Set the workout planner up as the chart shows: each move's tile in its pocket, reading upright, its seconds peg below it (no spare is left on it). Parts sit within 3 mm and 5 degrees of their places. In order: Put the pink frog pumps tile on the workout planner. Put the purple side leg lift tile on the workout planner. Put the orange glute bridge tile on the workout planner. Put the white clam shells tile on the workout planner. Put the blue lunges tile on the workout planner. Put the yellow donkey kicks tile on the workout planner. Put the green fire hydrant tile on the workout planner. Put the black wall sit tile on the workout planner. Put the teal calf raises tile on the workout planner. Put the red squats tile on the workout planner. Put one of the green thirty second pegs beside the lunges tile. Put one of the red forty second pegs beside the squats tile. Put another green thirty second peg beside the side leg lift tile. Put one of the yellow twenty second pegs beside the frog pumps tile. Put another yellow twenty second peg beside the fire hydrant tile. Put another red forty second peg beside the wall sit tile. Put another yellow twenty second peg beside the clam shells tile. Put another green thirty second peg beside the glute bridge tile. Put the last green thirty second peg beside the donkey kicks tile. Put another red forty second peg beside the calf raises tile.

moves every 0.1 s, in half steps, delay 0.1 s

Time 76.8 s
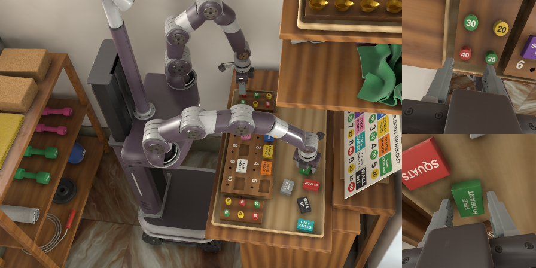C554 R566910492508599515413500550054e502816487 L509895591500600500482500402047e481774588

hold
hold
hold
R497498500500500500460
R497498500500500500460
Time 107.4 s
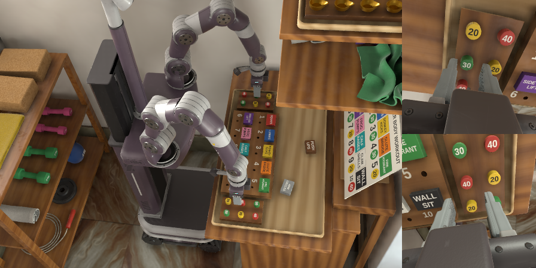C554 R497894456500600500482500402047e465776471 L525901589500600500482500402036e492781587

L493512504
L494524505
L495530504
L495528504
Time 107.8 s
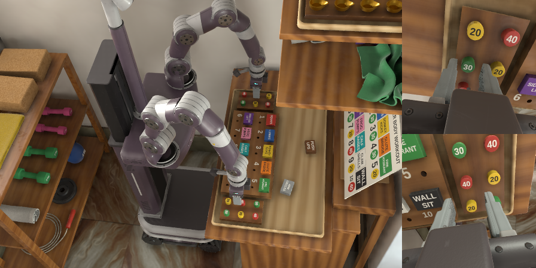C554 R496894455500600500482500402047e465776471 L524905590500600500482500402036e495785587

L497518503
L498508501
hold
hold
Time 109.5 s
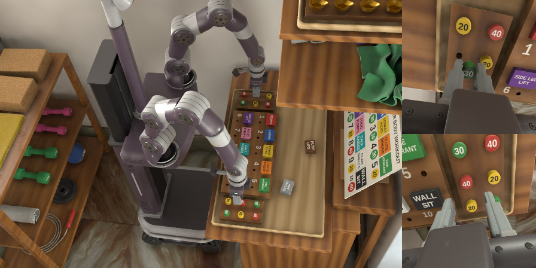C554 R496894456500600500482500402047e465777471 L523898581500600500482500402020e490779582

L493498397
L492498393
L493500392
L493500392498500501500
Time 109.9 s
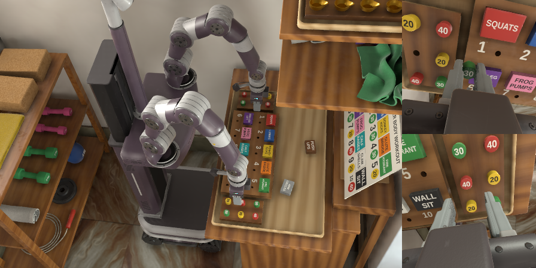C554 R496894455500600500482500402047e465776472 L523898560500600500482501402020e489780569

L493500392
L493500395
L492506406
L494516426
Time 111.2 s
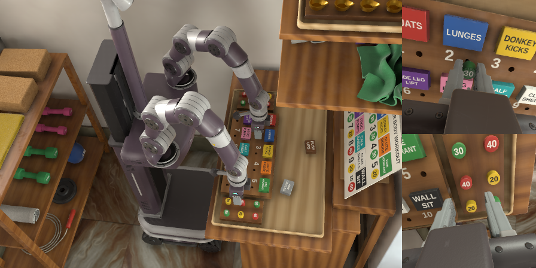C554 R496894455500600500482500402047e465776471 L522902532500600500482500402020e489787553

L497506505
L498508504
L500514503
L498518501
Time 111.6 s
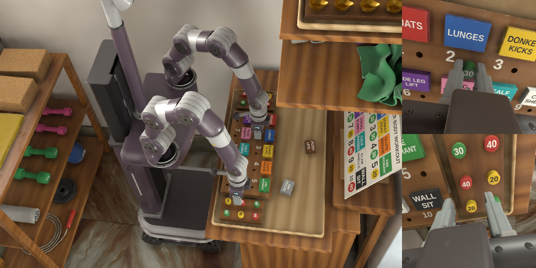C554 R496894455500600500482500402047e465776471 L521904532500600500482500402020e490788552

L498514501
L498510501
hold
hold
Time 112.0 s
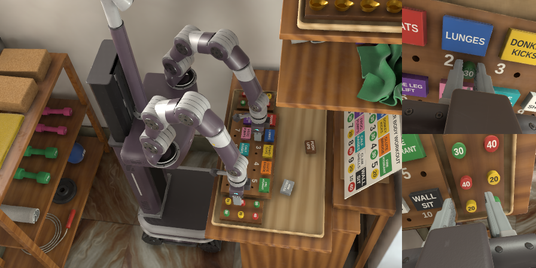C554 R496894455500600500482500402047e465776471 L521907532500600500482500402020e491790552

hold
L498500501500500500516
hold
hold
hold
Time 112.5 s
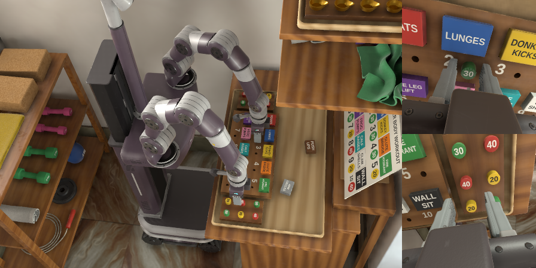C554 R496894455500600500482500402047e465776471 L521907532500600500482500402036e491790552

L498492501
L498484501
L501474507
L503466516
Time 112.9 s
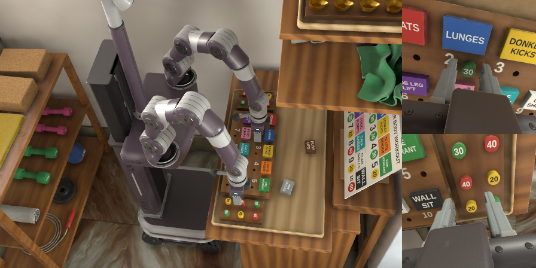C554 R496894455500600500482500402047e465776471 L522904533500600500482500402036e490788553

L512468535
L520484562
L528496584
L532500594
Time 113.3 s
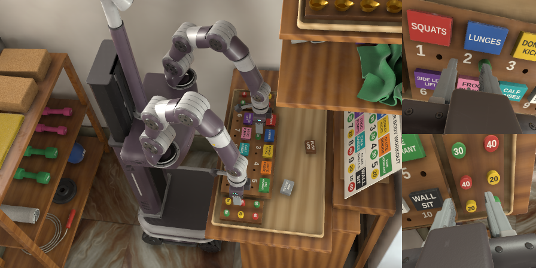C554 R496894455500600500482500402047e465776471 L525901544500600500482500402036e491785560

L533498599
L534498600
L533500599
L531500590
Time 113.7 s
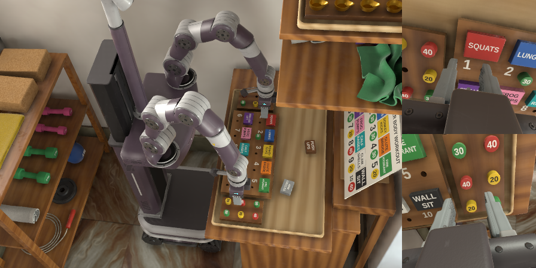C554 R496894455500600500482500402047e465776471 L532901564500600499482499402036e495785572

L524500570
L514498543
L507498523
hold
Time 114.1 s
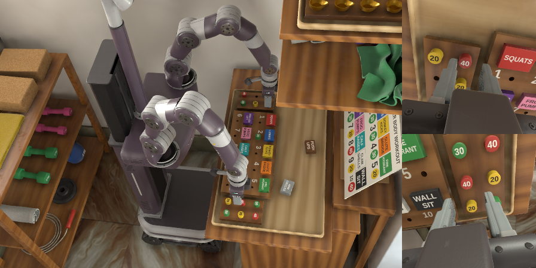C554 R496894456500600500482500402047e465776471 L536901575500600500482500402036e497785578

hold
hold
L496506501
L494512502
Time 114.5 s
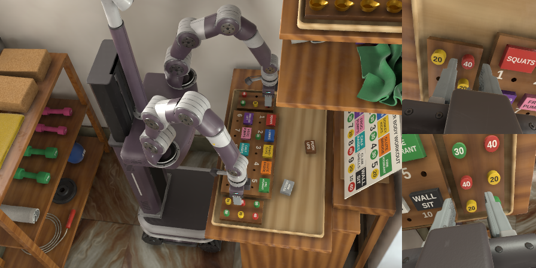C554 R496894455500600500482500402047e465776471 L536901575500600500482500402036e498785578

L495524504
L497530503
L498528501
L497520500
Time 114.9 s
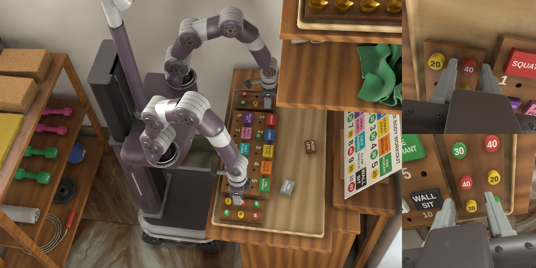C554 R497894455500600500482500402047e465776471 L535907575500600500482500402036e500789578

hold
hold
L498498501
hold
L500498500500500500464
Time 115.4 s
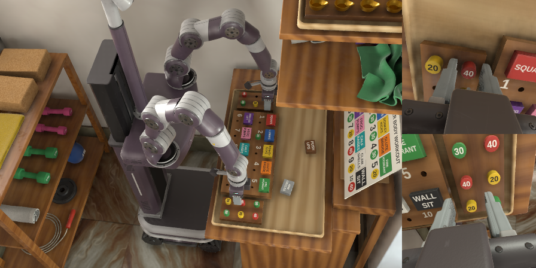C554 R496894455500600500482500402047e465776471 L535908575500600500482500402036e501790578

hold
hold
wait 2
L498488501
L497476500
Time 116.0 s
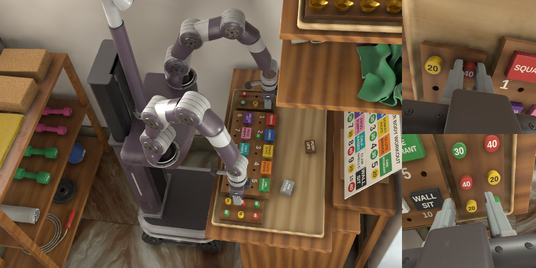C554 R496894455500600500482500402047e465776471 L535908575500600500482500402020e501789578

L496456498
L494444490
L484454469
L472478447498500501500
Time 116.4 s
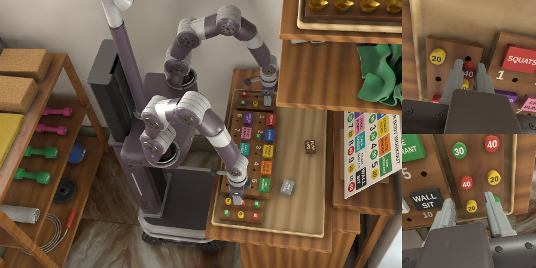C554 R496894456500600500482500402047e465776471 L535899574500600500482501402020e495783577

L465492427
L460500418
L462514427
L470524441
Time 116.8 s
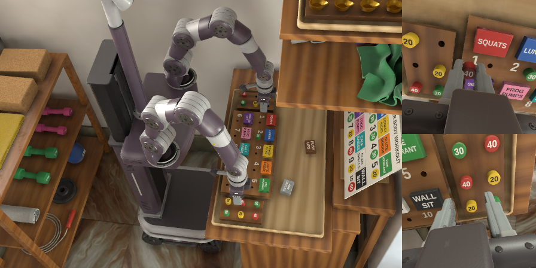C554 R497894455500600500482500402047e465776472 L528898558500600500482500402020e491782568

L483524465
L492516485
L499508498
L498502501
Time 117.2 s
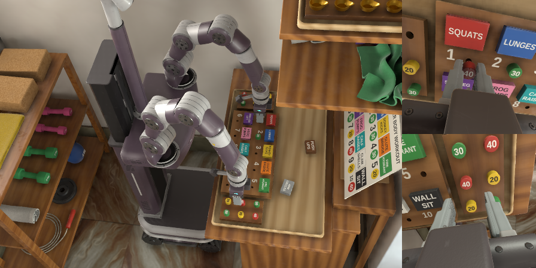C554 R497894455500600500482500402047e465776471 L525902552500600500482500402020e492785565

hold
hold
L497500503
L498504504
L498506504
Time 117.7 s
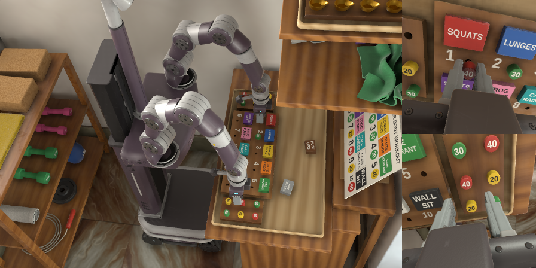C554 R496894455500600500482500402047e465776471 L525902552500600500482499402020e493785565

L498510501
L498514501
L498516501
L498514501
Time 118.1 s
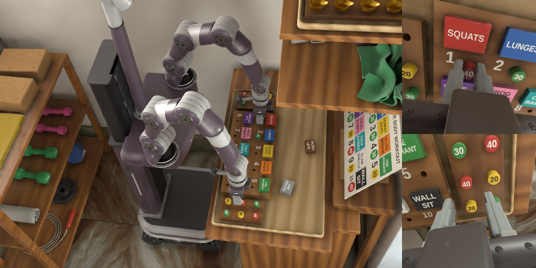C554 R496894455500600500482500402047e465776471 L525905552500600500482500402020e494787564

L498510501
L498506501
hold
hold
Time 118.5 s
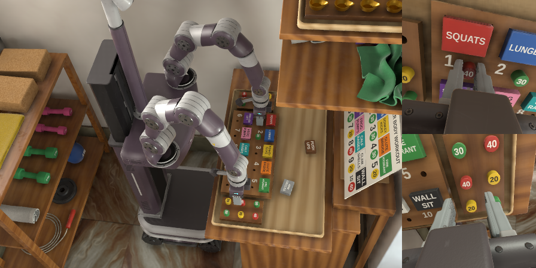C554 R496894455500600500482500402047e465776471 L525907552500600500482500402020e495788564

hold
L498502501500500500516
hold
hold
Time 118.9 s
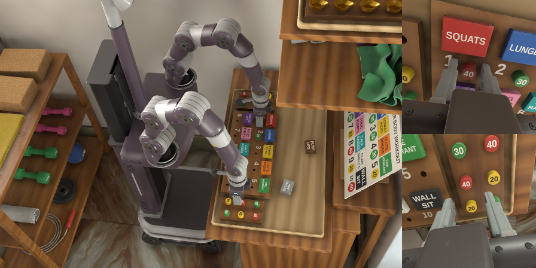C554 R497894455500600500482500402047e465777471 L525907552500600500482500402036e495788564

hold
L498492501
L498482501
L497472505
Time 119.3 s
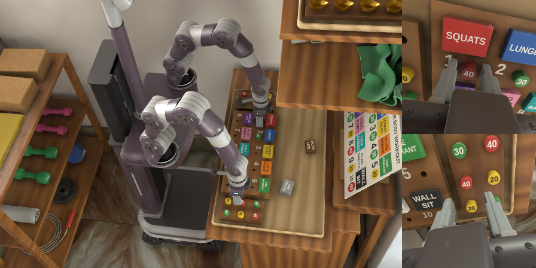C554 R496894455500600500482500402047e465776471 L525906552500600500482500402036e494787564

L492466512
L481470530
L468484555
L457496572
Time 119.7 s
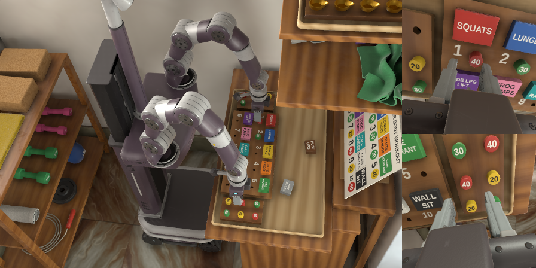C554 R496894455500600500482500402047e465776471 L521901558500600500482500402036e490782568

L450498583
L450498583
L454498578
L463500561
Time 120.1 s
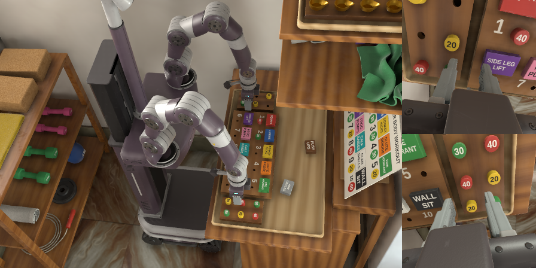C554 R496894455500600500482500402047e465777471 L511901575500600499482499402036e486778578

L478500538
L487500519
hold
hold
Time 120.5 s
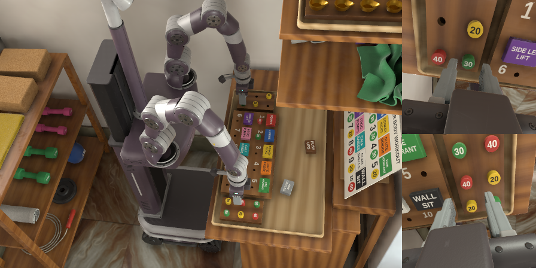C554 R497894455500600500482500402047e465777471 L508901580500600500482500402036e485778581

hold
L498504501
L497512503
L496524501
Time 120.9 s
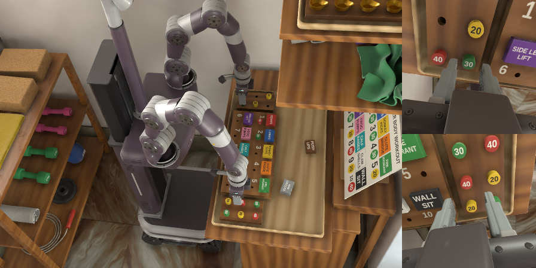C554 R496894455500600500482500402047e465777471 L508902580500600500482500402036e486779581

L497530500
L498528501
L498518501
hold
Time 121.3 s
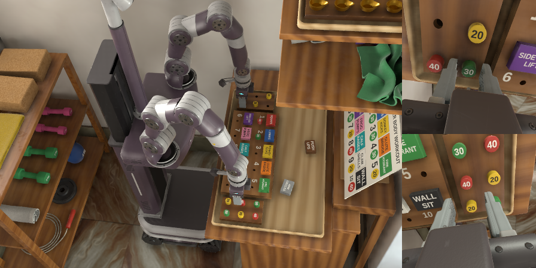C554 R497894455500600500482500402047e465777471 L508908580499600500482500402036e490783581

hold
hold
L500500500500500500464
hold
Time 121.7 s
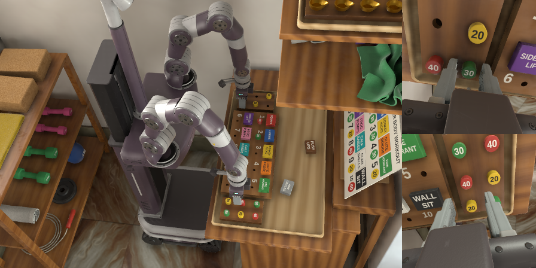C554 R496894455500600500482500402047e465776471 L508908580500600500482500402028e490783581

hold
hold
L497492500
L497482500
L497466500
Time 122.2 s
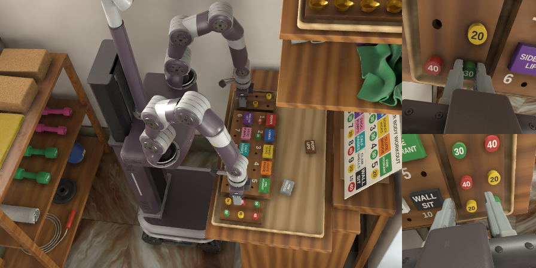C554 R497894455500600500482500402047e465777471 L508907580500600500482500402020e489782581

L496448495
L491448481
L483466459500500500500
L476486436
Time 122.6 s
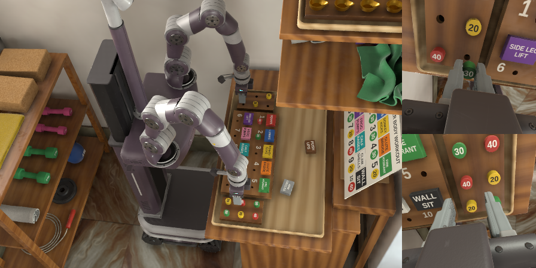C554 R496894456500600500482500402047e465777471 L507898577500600500482500402020e481775579

L471496419
L471506419
L474518430
L480524453
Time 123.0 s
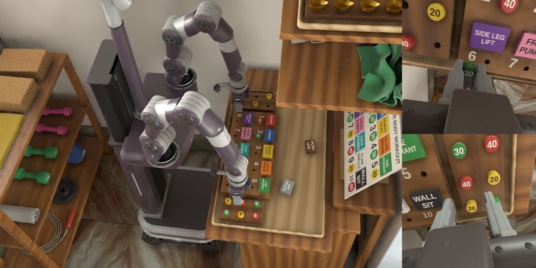C554 R496894455500600500482500402047e465777471 L502898561500600501482501402020e480776569

L490522477
L496514493
hold
hold
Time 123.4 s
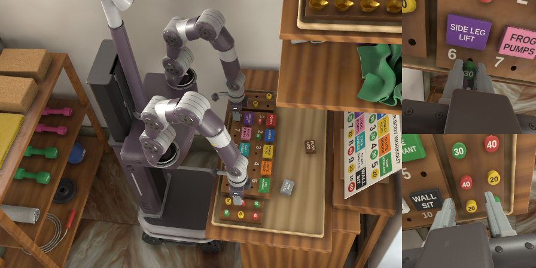C554 R497894455500600500482500402047e465777471 L501902557500600500482500402020e481778566

hold
L497500500
L499502498
L499506498
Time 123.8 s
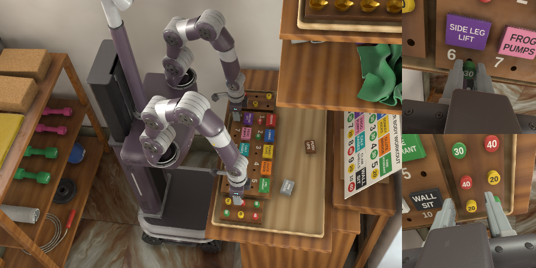C554 R496894455500600500482500402047e465777471 L501902556500600500482500402020e481779566

L497510500
L498514501
L498516501
L498514501
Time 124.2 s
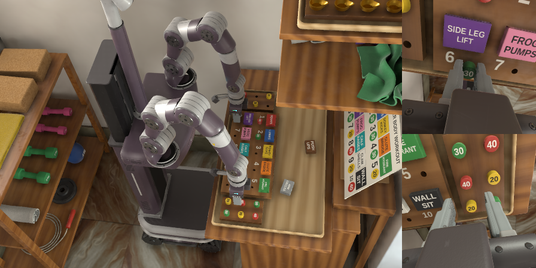C554 R496894455500600500482500402047e465777471 L501905556500600500482500402020e484781564

L498510501
L498506501
hold
hold
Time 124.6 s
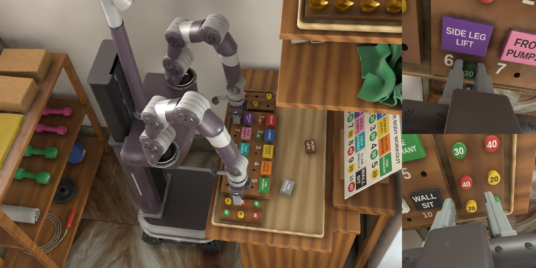C554 R496894455500600500482500402047e465777471 L501907556500600500482499402020e485782564

hold
L498498501502500499516
hold
L498498501500500500500
hold
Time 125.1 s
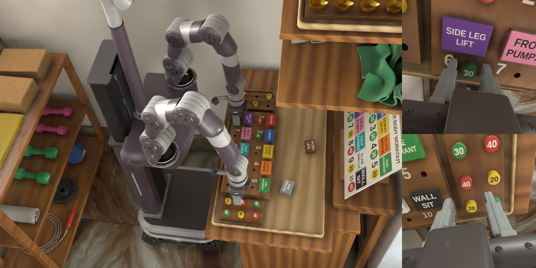C554 R497894455500600500482500402047e465777471 L501907556500600500482500402036e485782564

L498494501
L498488501
L500480503
L504474507
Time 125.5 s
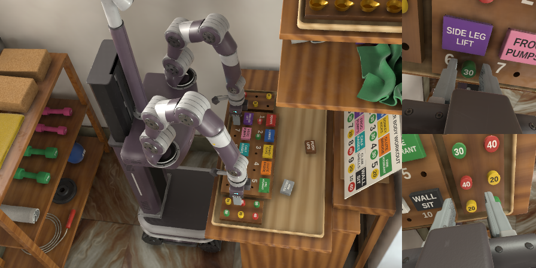C554 R496894455500600500482500402047e465777471 L501905556500600500482500402036e483780564

L516476518
L533488535
L548496549
L557500559
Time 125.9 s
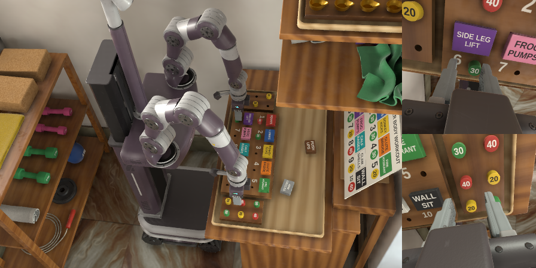C554 R496894455500600500482500402047e465777471 L506902561500600500482500402036e485779570

L560500562
L560500562
L550508552
L534524536
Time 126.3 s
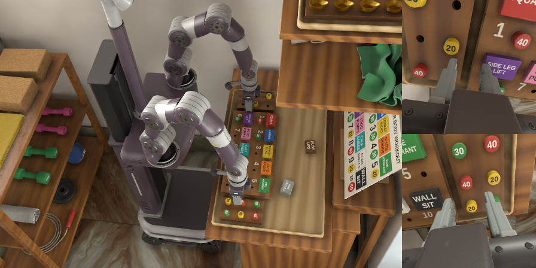C554 R497894455500600500482500402047e465776471 L518902574500600500482500402036e491781578

L520530523
L508526509
L500516503
L497506500
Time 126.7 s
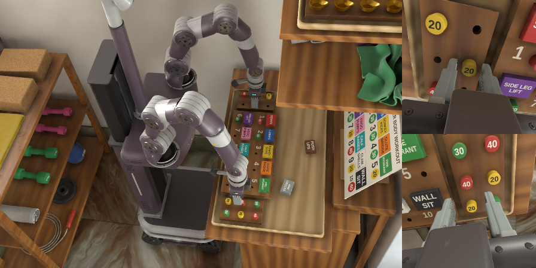C554 R497894455500600500482500402047e465776471 L521908578500600500482500402036e495786579

hold
hold
hold
L498498501500500500464
hold
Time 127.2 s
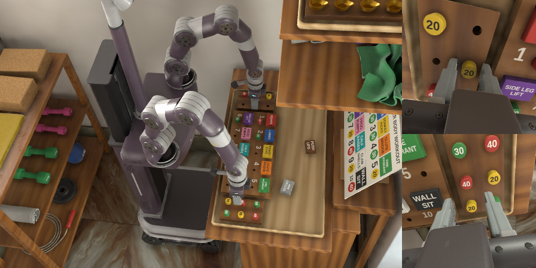C554 R496894455500600500482500402047e465776471 L521908578500600500482500402036e496786579

hold
hold
L500494500
L500484500
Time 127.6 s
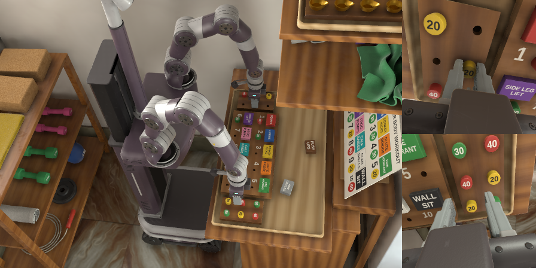C554 R496894455500600500482500402047e465776471 L521908578500600500482500402020e495786579

L497466497
L493446495
L484448482
L473466460
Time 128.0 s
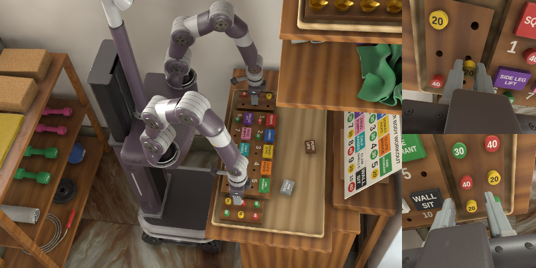C554 R496894456500600500482500402047e465776471 L520899576500600500482501402020e489779579

L459486438
L449496423
L443500414
L442500412
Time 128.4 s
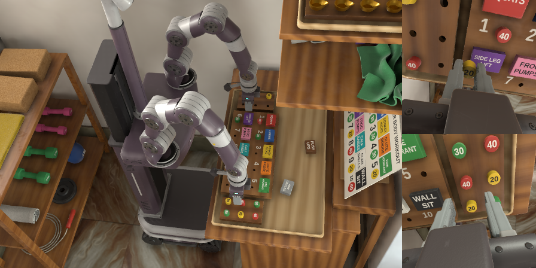C554 R497894455500600500482500402047e465777471 L511897561500600501482501402020e483777570

L441500411
L441500411
L447508418
L456520435
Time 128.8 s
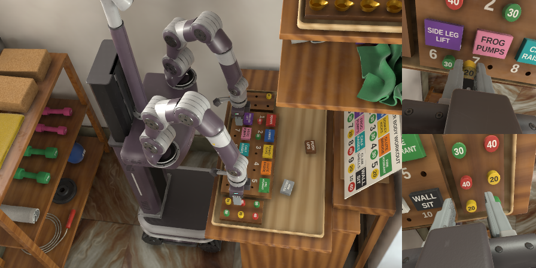C554 R496894455500600500482500402047e465777471 L501898543501600501482501402020e477777559

L470524457
L484520479
L493514495
L497506500
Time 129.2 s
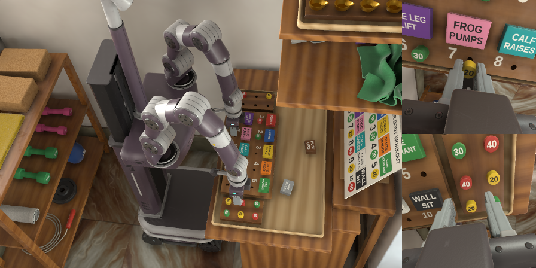C554 R497894455500600500482500402047e465777471 L497902537500600500482500402020e477780554

hold
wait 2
L498500501
L500502500
L500506500
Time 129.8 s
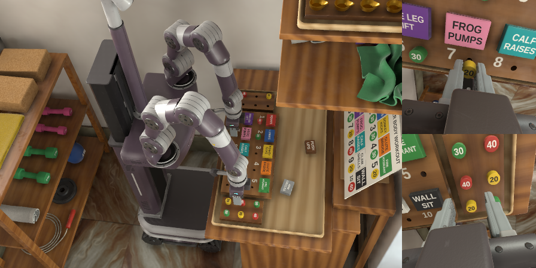C554 R496894455500600500482500402047e465777471 L497902536500600500482500402020e478780553

L498510501
L497514503
L498516501
L498516501
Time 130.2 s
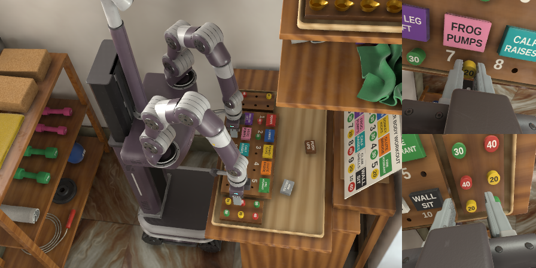C554 R496894455500600500482500402047e465777471 L497905536500600500482500402020e479783552

L498512501
hold
hold
R498498501500500500489 L498500501500500500540
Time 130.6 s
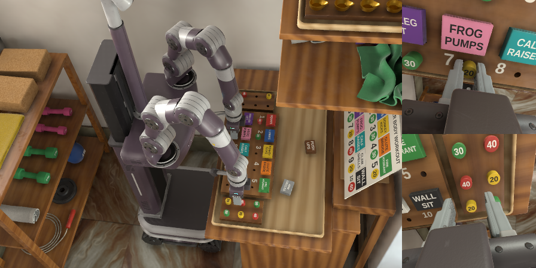C554 R496894455500600500482500402047e465777471 L497907536500600500482500402020e480784551

hold
hold
hold
R498498501
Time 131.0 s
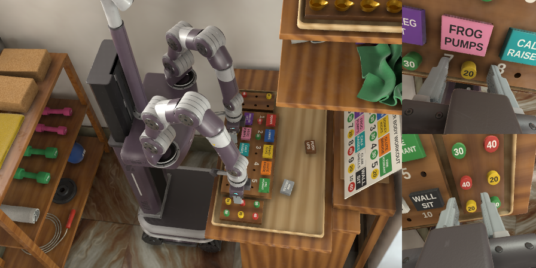C554 R497894455500600500482500402036e465777471 L497907536500600500482500402060e480784551

R499500493 L498488501
R500504482 L500474503
R501516462 L501450510
R502526448 L506430522
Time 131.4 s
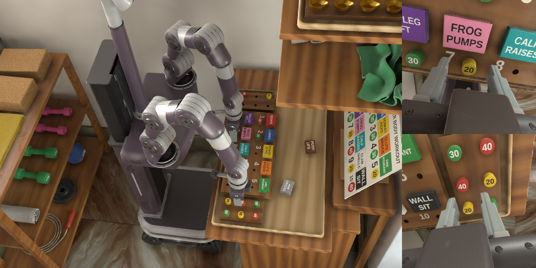C554 R497896451500600501482501402036e466778469 L497902537500600500482500402060e477780554

R502526453 L514416543
R501518470 L521418564
R499510487 L527434580
L531454587
